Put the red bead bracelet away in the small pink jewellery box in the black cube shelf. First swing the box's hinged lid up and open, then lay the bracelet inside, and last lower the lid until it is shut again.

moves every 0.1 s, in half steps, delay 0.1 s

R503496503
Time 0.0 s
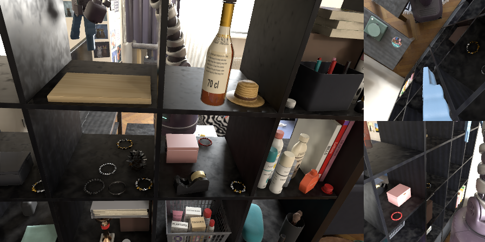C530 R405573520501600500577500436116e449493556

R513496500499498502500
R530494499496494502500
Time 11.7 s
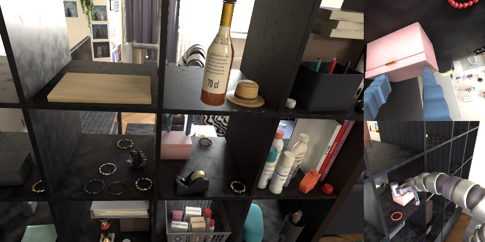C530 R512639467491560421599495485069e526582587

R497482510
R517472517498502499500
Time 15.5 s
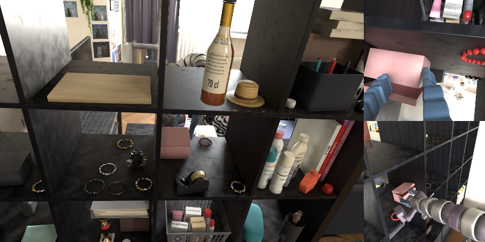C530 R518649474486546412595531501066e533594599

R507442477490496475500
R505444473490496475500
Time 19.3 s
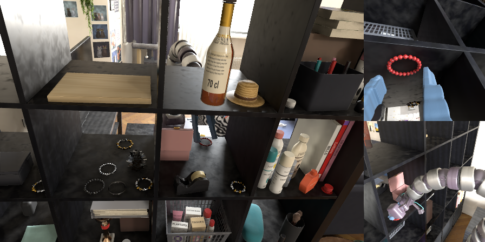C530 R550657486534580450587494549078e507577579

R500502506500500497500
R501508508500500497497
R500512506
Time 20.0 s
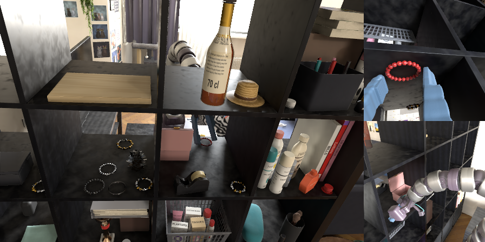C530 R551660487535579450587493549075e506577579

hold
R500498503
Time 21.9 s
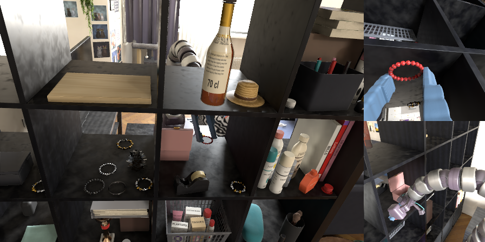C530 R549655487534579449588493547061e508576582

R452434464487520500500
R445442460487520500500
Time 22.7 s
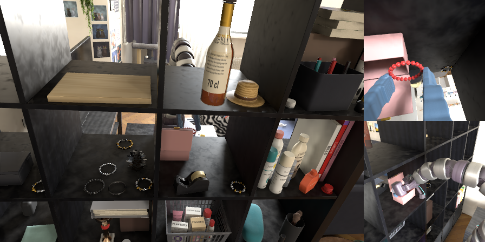C530 R522637468519568429598495521061e503574582

R445508469490516499500
R461508477493512499500
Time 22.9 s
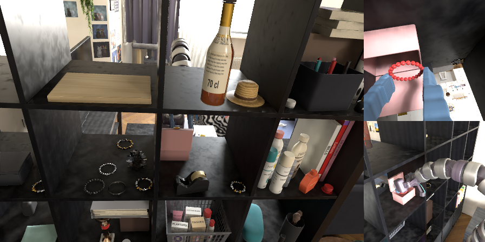C530 R515637464515565425599495515061e502575580

R481506492
hold
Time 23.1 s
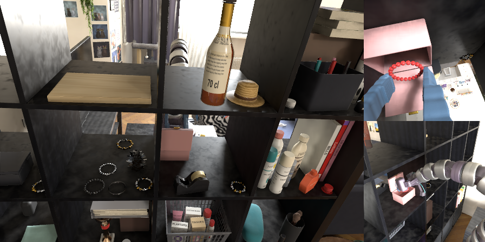C530 R512638462513563424599494512061e501576579

R499498502
hold
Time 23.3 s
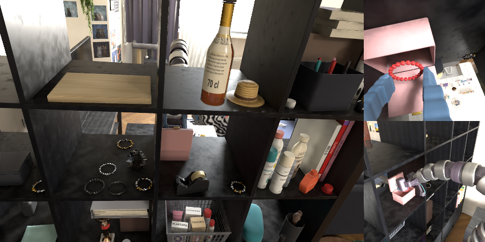C530 R511639462512563423599495511061e502576579

R500500500
R500512497503502500500
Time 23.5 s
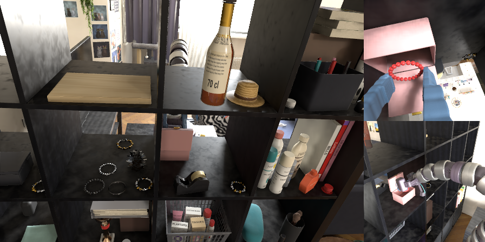C530 R511639461512563423599495511061e502576579

R499528492506504500500
R499538486508504499500
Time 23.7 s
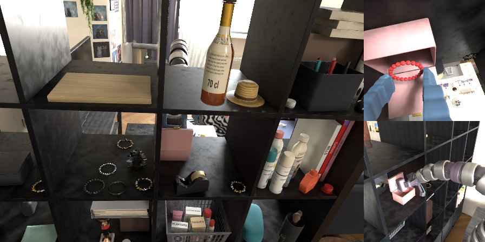C530 R511641461511564424599495510061e503576577

R497542485511504499500
R498542487513502500500e514506459
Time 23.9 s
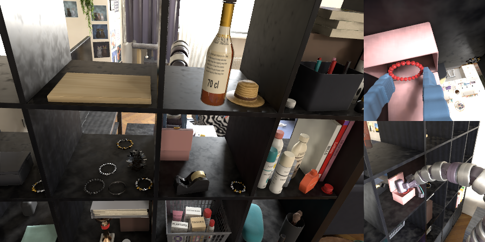C530 R511646459510567427599494508061e503577572

R498542490511502502500
R499540492513500500500
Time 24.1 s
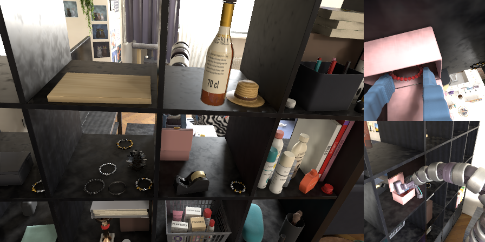C530 R511650457509571430600494507061e505578568

R500536494513500500500
R500528497511500499500
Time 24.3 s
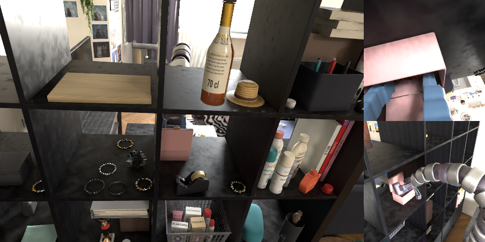C530 R510656456509575434600494507061e506578563

R501518498508500499510
R500508500
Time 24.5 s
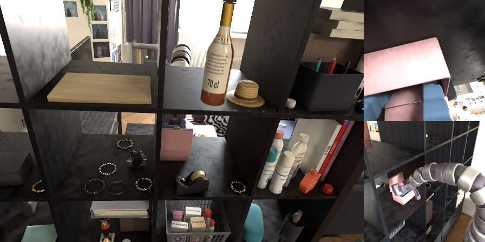C530 R511659456509577437600493506061e506579561

R500500503500500500505
R502498504500500500500
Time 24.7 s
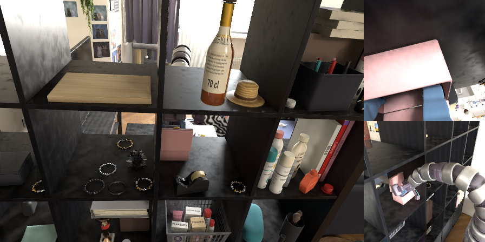C530 R511659455509577437600493506071e506579561

R504496501
R504496501
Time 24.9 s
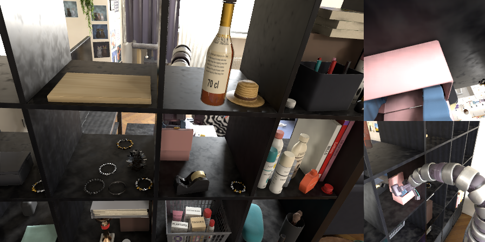C530 R511659456509578438600494506068e506579560

hold
hold
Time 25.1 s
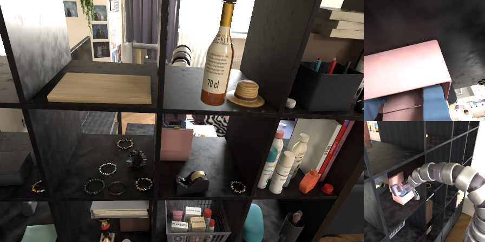C530 R511659456509578438600493506068e506579561

hold
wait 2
R500482506494500500500
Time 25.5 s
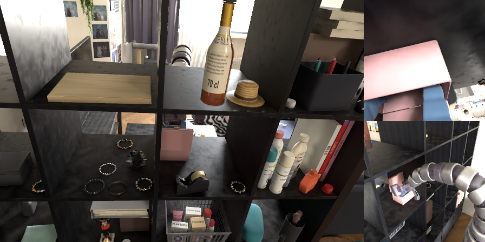C530 R511659456509578438600493506068e506579561

R499464510487500500500
R498444514483500498500
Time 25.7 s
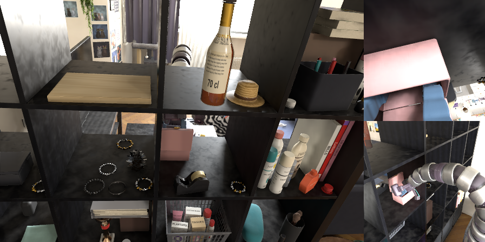C530 R511656456509575434600494507068e506578564

R498432517480500499500
R500426518479500500500
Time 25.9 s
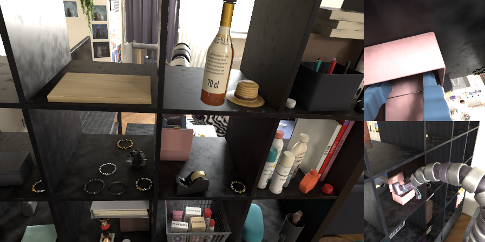C530 R511649458510569429600493507068e505577570

R500422516476500500500
R503418503473502501500
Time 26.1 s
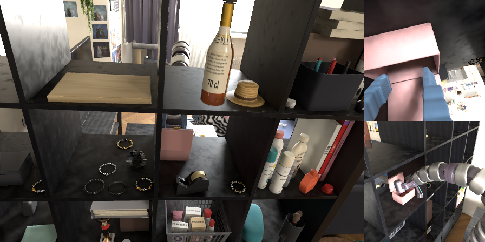C530 R511640459510563423600494508068e504576577

R509420489469506500500
R513420479465508501500
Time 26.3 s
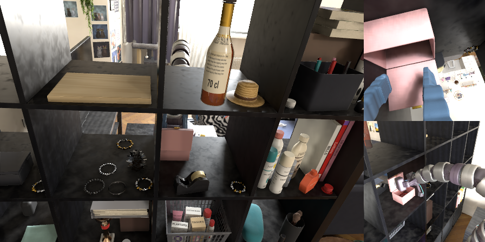C530 R512630457507551414600496506068e506577581

R514420480465506501500
R513428479467506501500
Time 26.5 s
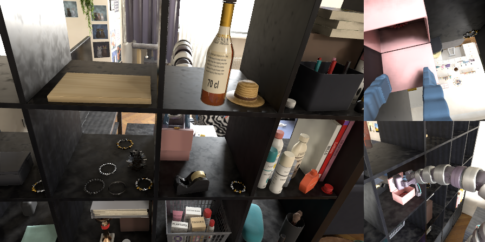C530 R513623455505542410600497505068e508577584

R509442474472506499500
R510466458479504500500
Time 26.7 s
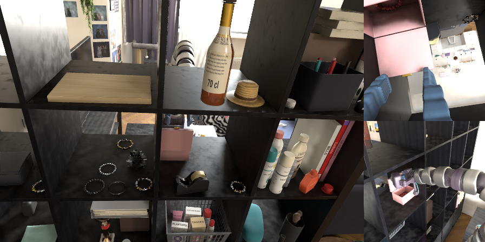C530 R514617452503533406600497503068e511578584

R509490444487502500500
R509506431
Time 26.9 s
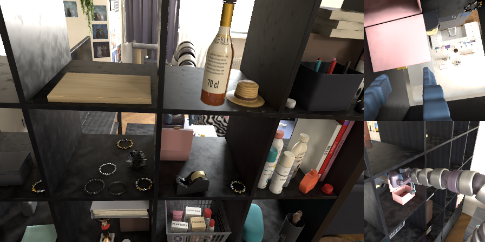C530 R516615444502528404600497502068e512579579

R506518431
R504518443
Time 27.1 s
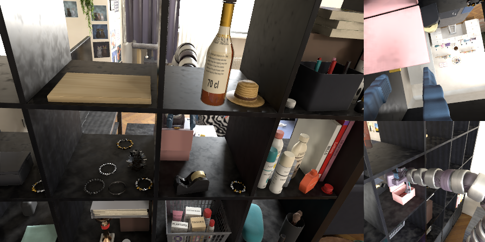C530 R516617438502528404600497502068e513579570

R503510460
R501504480
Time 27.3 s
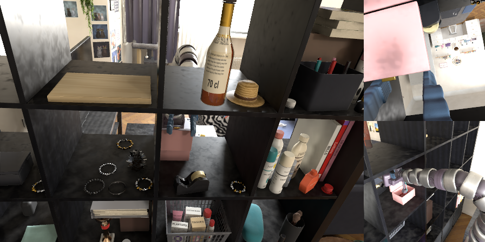C530 R517619433502528404600497502068e514580565

hold
hold
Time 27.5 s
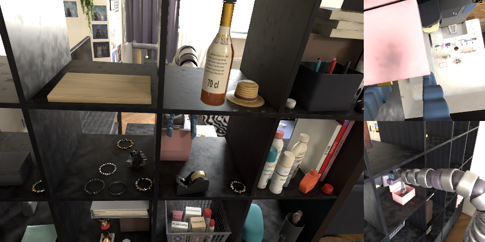C530 R517619432502528404600497502068e513580565

hold
hold
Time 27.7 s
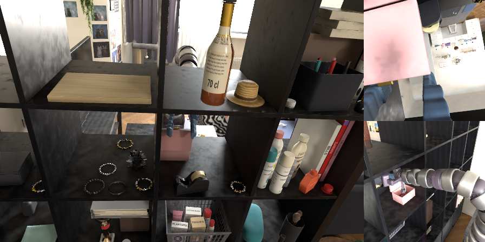C530 R517619432502527404600497502068e513580565

hold
hold
R499496504
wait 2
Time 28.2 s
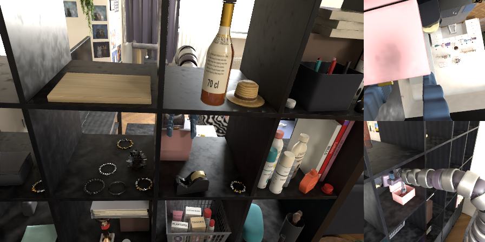C530 R517619432502527404600497502068e513580565

hold
R499498520
R496500539503500500500
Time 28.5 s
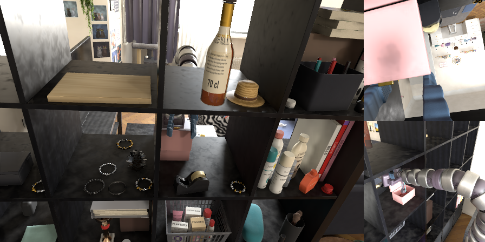C530 R517619434502527404600497502068e513580566

R494500553
R493506557506500500500
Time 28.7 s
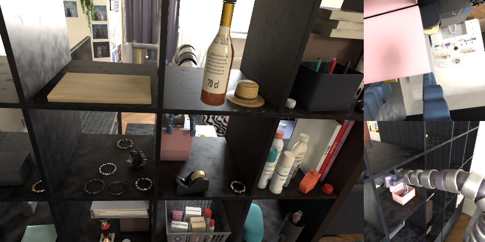C530 R516619439503528404600497502068e512580571

R493512560510500501503
R493514557511502499503
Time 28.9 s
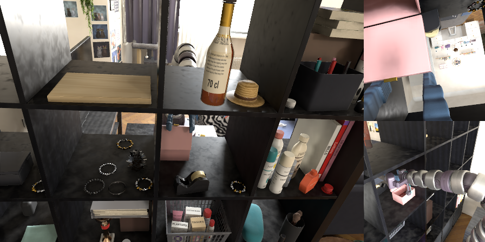C530 R515620446502531405600498502068e512579578

R493518554515502497500
R494522556521500497500e510492538
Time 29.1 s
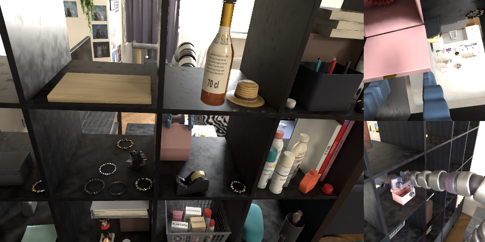C530 R515623452502536407600497501071e513579583

R494528550523500498500e512494529
R498538543524502500500e508496515
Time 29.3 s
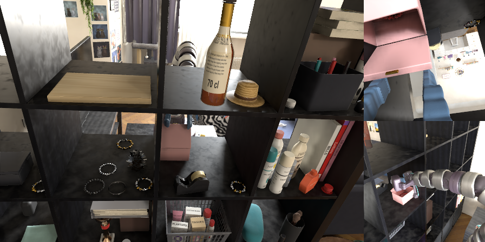C530 R514627459502545411600496501071e514579586

R496548536525502498500e507496504
R495550530525502498500
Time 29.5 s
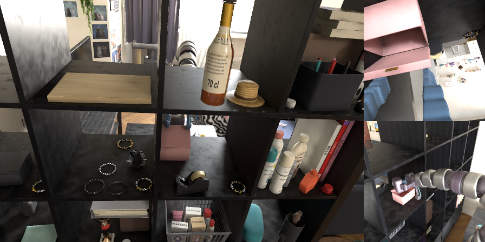C530 R514631462502550414600496499071e515578587

R497546521520500498500
R498538511513500500500
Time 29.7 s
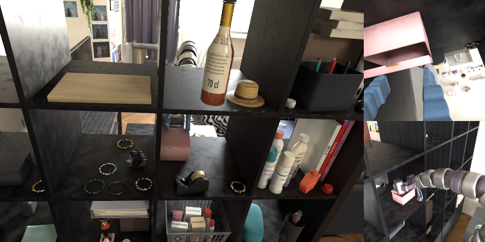C530 R513636464502557418600495499071e515578586

R499532507508500499500
R499522504
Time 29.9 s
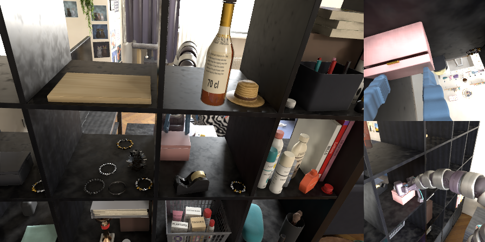C530 R513639465501558419600496499071e515579586

R499520504
R500516503504500498497
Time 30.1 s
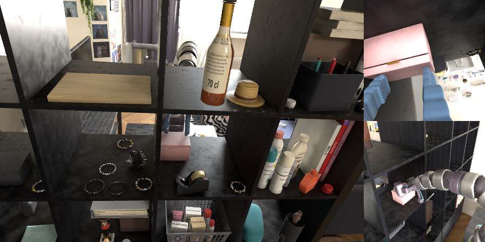C530 R513640465501558419600496499071e515579586

R500516503505500497509
hold
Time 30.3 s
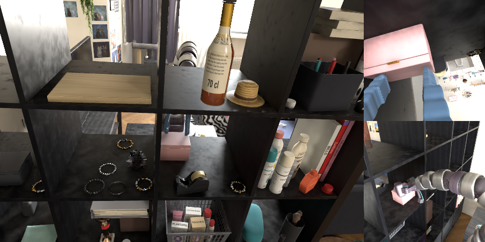C530 R513640465501559419600496499069e515579586

hold
hold
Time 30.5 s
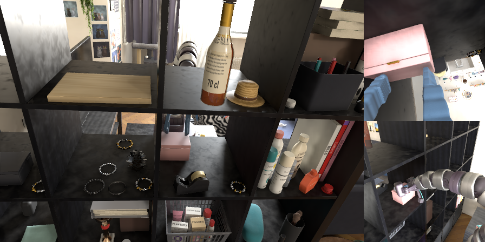C530 R513640465502559419600496499069e515579586

hold
R514512496504500498500
R526508491
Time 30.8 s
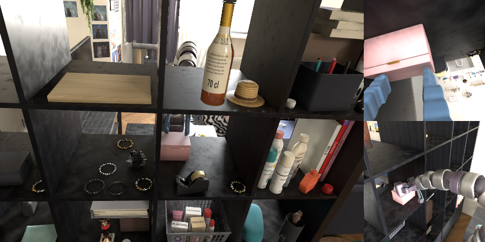C530 R514640465501559419600496499070e516579585

R536508486503498497500
R536508486
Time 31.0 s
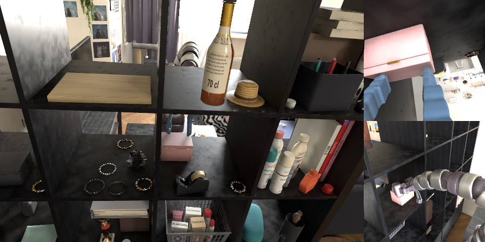C530 R517640464502559420600496499070e519579584

R523508491
hold
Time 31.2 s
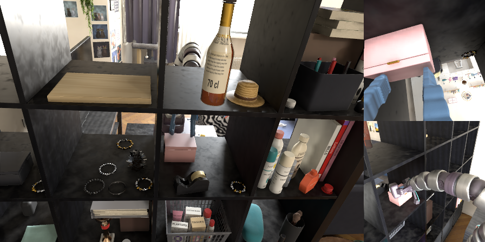C530 R520640463502559420600496499070e521579583

hold
hold
R502492501
